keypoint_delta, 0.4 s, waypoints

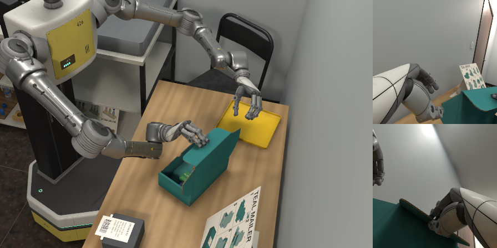R 120 1160 1034, 77 11 -63, 8 -99 -7, 0, tips 17 43 134, 25 58 136, 6 59 135, -11 58 132. L 270 1142 1171, -27 65 -71, -73 34 59, 39, tips 14 -23 134, 24 -79 135, 7 -78 135, -11 -80 132. Base. Camera 2137, 4 72 70, 100 -5 0

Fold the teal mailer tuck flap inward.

R505443496486558511493560505t500500500i500501500m500500500r500500500 L500500500503499497496502502t500500500i500500500m500500500r500500500 B500500500
